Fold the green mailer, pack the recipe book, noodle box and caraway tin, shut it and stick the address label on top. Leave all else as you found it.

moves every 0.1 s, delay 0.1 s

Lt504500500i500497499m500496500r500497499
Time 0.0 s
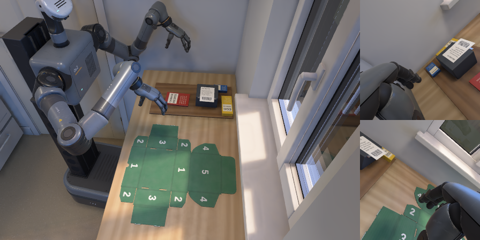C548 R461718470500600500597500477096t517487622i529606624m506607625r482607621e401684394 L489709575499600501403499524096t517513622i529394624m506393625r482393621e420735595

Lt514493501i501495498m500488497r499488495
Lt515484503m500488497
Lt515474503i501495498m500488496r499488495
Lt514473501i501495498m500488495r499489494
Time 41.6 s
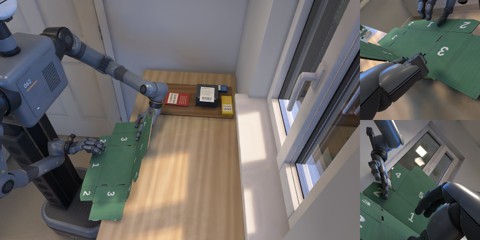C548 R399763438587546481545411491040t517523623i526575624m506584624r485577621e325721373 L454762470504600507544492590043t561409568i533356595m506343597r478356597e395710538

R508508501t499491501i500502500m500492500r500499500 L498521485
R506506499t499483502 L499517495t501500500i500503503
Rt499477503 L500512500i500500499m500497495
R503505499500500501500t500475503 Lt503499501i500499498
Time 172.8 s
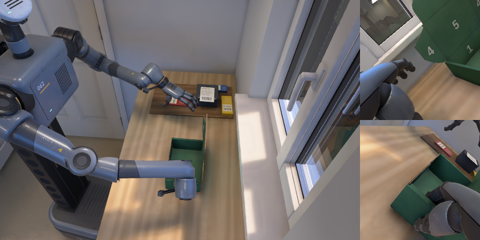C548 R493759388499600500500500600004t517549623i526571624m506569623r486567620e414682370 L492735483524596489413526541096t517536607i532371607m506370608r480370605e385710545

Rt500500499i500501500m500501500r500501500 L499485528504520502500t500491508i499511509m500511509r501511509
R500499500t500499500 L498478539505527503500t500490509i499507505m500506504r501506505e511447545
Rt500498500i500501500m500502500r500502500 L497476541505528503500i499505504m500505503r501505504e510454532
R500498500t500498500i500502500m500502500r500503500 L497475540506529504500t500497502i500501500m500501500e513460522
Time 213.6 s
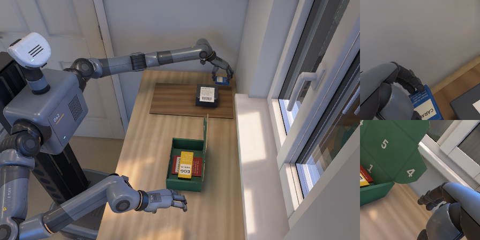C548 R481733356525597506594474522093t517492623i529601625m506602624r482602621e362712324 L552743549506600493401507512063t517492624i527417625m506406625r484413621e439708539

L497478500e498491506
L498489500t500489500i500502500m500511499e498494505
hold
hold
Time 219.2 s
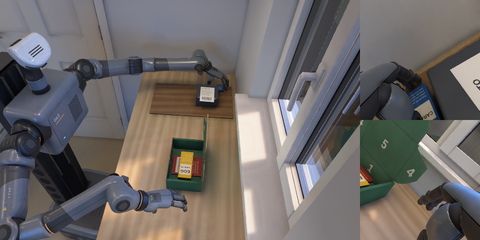C548 R481733356525597506594474522093t517492623i529601625m506602624r482602621e362712324 L547762550503600493400503504096t517513622i529394624m506394624r482394621e433716543

L500505500
hold
L500500500t500499500
hold
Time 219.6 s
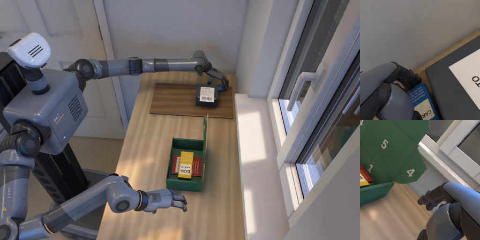C548 R481733356525597506594474522093t517492623i529601625m506602624r482602621e362712324 L547763550503600493400503504096t517513622i529394624m506394624r482394621e433716542

L500500500
hold
Lt501499501
hold
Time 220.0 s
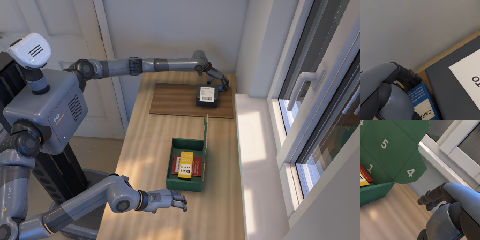C548 R481733356525597506594474522093t517492623i529601625m506602624r482602621e362712324 L547763550503600493400503504096t517513622i529394624m506394624r482394621e433716542

hold
Li500501500m500501500
L500499500t500496501i500505501m500506500r500505500
L500498500i500503501
Lt500497501i500504501m500506500r500505500
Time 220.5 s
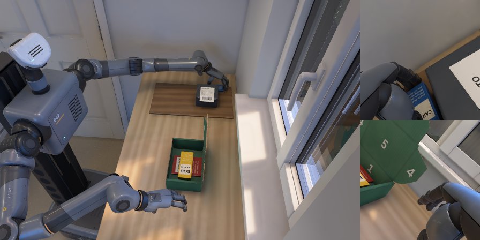C548 R481733356525597506594474522093t517492623i529601625m506602624r482602621e362712324 L547763550503600493400503504096t517511623i529398624m506397624r482396621e433716543

L500499500t500494501i499506500m500506500r500505500
Lt500492501m500506500r500505500
Li500504499m500506500r500505500
Li500505500m500505500r500505500
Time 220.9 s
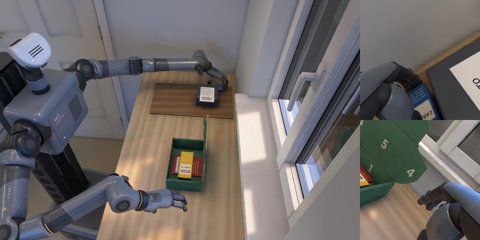C548 R481733356525597506594474522093t517492623i529601625m506602624r482602621e362712324 L547762550503600493400503504084t517505624i528404625m506404624r483402621e433716543

Lt499497499i499506500m500505500r500505500
Lt499501499i499506500m500501500r500505500
Lt500499500i500501500r501507500
Lt501493501i500502500m500501500
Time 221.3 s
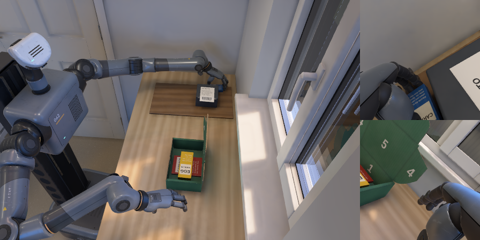C548 R481733356525597506594474522093t517492623i529601625m506602624r482602621e362712324 L547763550503600493400503504077t517503623i528409624m506408624r483408621e433716543

Lt501487502i500504501m500503500r500501500
Lt500486502i500506501r500502500
Lt500486501i499508501m500505500
L500498500i499509500
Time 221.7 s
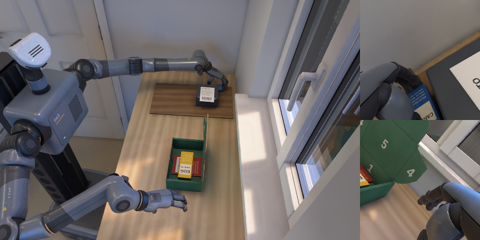C548 R481733356525597506594474522093t517492623i529601625m506602624r482602621e362712324 L547763550503600493400503504076t517501624i528409625m506408624r483409621e433716543

L500491500
L500481500t500487501
L499467500i500507500
L499457500
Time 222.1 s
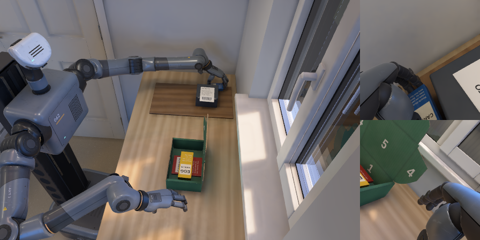C548 R481733357525597506594474522093t517492623i529601625m506602624r482602621e362712324 L547757550503600493400503504075t517502624i528410625m506409624r484410621e433714544

L497454500
L496457500
L496469500
L498481500
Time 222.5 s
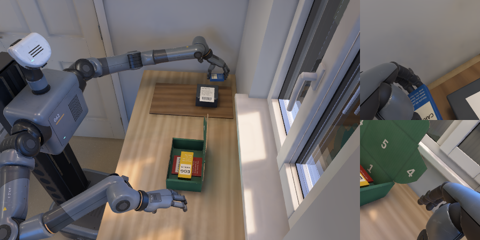C548 R481733356525597506594474522093t517492623i529601625m506602624r482602621e362712324 L546740550503600493400504504075t517502624i528410625m506409624r484410621e433709546

L499491500
hold
hold
L490500477
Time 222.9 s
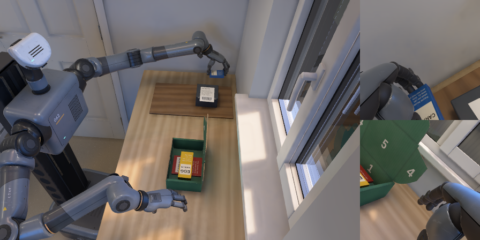C548 R481733356525597506594474522093t517492623i529601625m506602624r482602621e362712324 L545735550503600493400504504075t517501624i528410625m506409625r484412621e433707547

L480500454500501500500
L475500445e480512515
L475500444499501500500e486509510
L475501445499502501500e490509505
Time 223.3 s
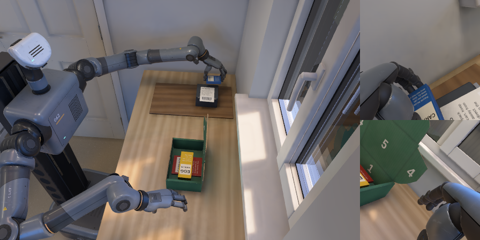C548 R481733357525597506594474522093t517492623i529601625m506602624r482602621e362712324 L538734535504600493400504504075t516501624i528410625m506409625r484412621e427711552

L476501445e493508502
L475500445
L475499446500501501500
L475500446500502501500
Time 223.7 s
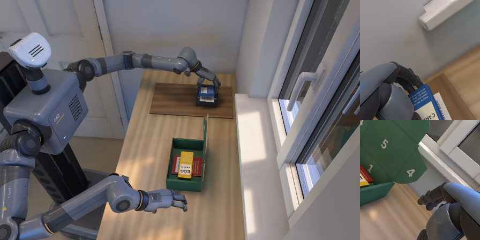C548 R481733357525597506594474522093t517492623i529601625m506602624r482602621e362712324 L527735511503600493400504505075t516501624i528410625m506409625r484412621e423715553

L474500447499502500500
L471500449499502500500
L468500450
L467500450500502501500
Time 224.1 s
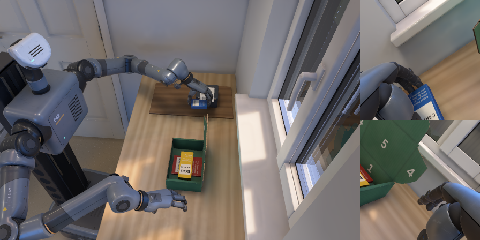C548 R481733356525597506594474522093t517492623i529601625m506602624r482602621e362712324 L515735488503600493400504508075t516501624i528410625m506409625r484412621e425719550

L469500450
L475500447
L482500445500502500500e522504471
L490500443t502486501r500502500e525501465
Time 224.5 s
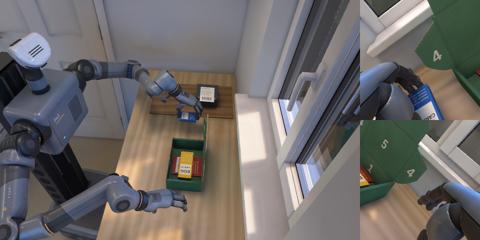C548 R481733357525597506594474522093t517492623i529601625m506602624r482602621e362712324 L502735466503600493400503509075t516501624i528410625m506409625r484412621e430723542

L495500441e525501458
L497500441e523500455
L497501441499501500500e520498454
L497502442
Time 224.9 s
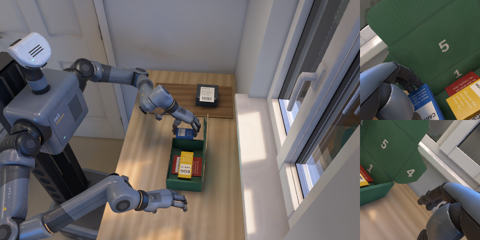C548 R481733356525597506594474522093t517492623i529601625m506602624r482602621e362712324 L498735440502600493401503511075t517501624i528410624m506409625r484413621e441723524

L499503446500501500500
L502509462
L505513481
L504509495
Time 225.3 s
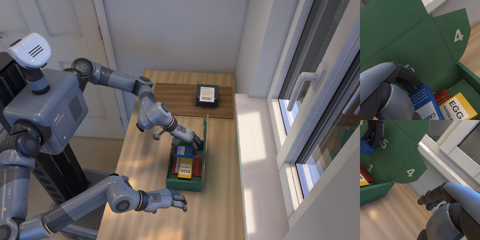C548 R481733356525597506594474522093t517492623i529601625m506602624r482602621e362712324 L498737418502600493401503512075t517501624i528410624m506409625r484413621e446722505

hold
L500500501499500499500
hold
hold
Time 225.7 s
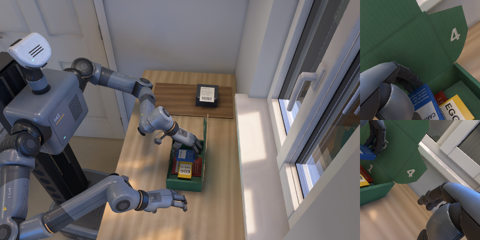C548 R481733357525597506594474522093t517492623i529601625m506602624r482602621e362712324 L499739416502600492401503512075t517501624i528410624m506409625r484413621e446723504

L499511501
L499523501500501500500
L499529500
L499527500e495508504
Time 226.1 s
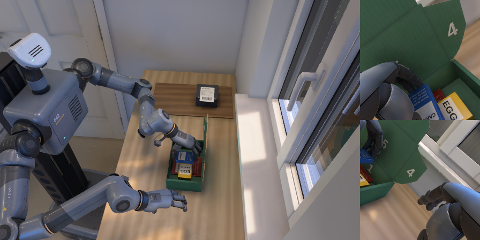C548 R481733356525597506594474522093t517492623i529601625m506602624r482602621e362712324 L498744416503600492401503513075t517501624i528410624m506409625r484413621e444725505

L499520500t500487501e497504503
L500513501
L500506500500500500500
L500502500
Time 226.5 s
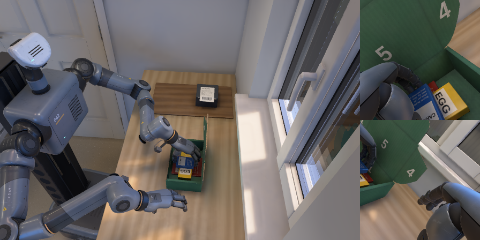C548 R481733356525597506594474522093t517492623i529601625m506602624r482602621e362712324 L498753416503600492401504513075t517501624i528410624m506409625r484413621e443728507

hold
hold
L500501500
L500503500
L499504500
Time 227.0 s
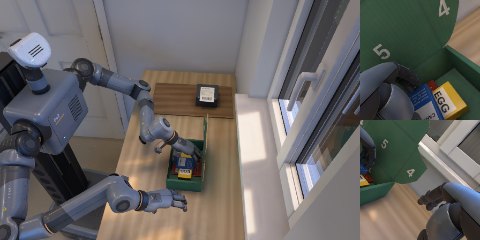C548 R481733356525597506594474522093t517492623i529601625m506602624r482602621e362712324 L498754416503600493401503513075t517501624i528410624m506409625r484413621e442728507

L500504501
L500504501
L500500500
L500499500
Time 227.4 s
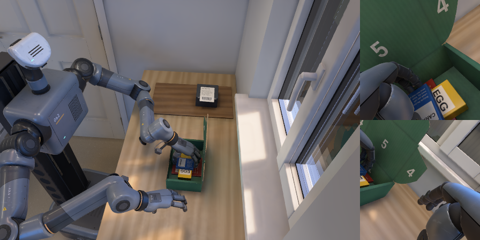C548 R481733356525597506594474522093t517492623i529601625m506602624r482602621e362712324 L498756416503600492401504513075t517501624i528410624m506409625r484413621e442729507

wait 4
Lt500488501m500504500
Lt500495500i500503500m500502500
Lt500501500i500499500m500499500r500499500
hold
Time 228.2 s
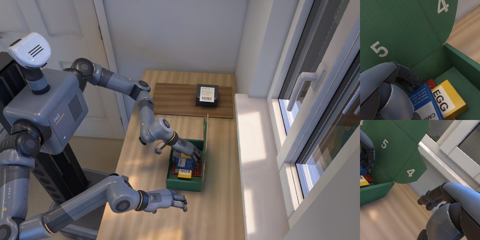C548 R481733356525597506594474522093t517492623i529601625m506602624r482602621e362712324 L498756416502600493401503513076t517502623i528410624m506409625r484413621e442728507

Lt500501500i500498500m500498500r500498500
Lt500501500i500498500m500498500r500497500
Lt500504500i500496500m500496500r500495500
Lt500506500i501493500m500493500r499490500
Lt500503500r499491500
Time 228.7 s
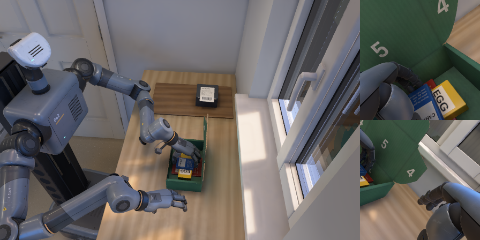C548 R481733356525597506594474522093t517492623i529601625m506602624r482602621e362712324 L498755416502600493401503513082t516505623i528407624m506406625r483409621e442728507

Lt500499500i500496500r499493500
hold
Lr500499500
hold
